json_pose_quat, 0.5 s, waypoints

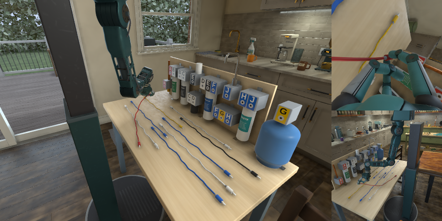R 377 346 93, 49 52 -71, 77 12 62, 21, tips 0 29 107, 12 7 151, -12 7 151. Base. Camera -134 -735 579, 47 75 -46, 85 -53 0
{"arm": {"position": [0.377, 0.346, 0.093], "rotation": [0.049, 0.542, 0.748, 0.380], "gripper": 0.021, "thumb": [0.000, 0.029, 0.107], "index": [0.012, 0.007, 0.151], "middle": [-0.012, 0.007, 0.151]}, "base": [0.000, 0.000, 0.000]}

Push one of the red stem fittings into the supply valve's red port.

{"arm": {"position": [0.503, 0.401, 0.124], "rotation": [0.072, 0.705, 0.573, 0.412], "gripper": 0.019, "index": [-0.010, -0.007, 0.135], "middle": [0.010, -0.006, 0.135]}}
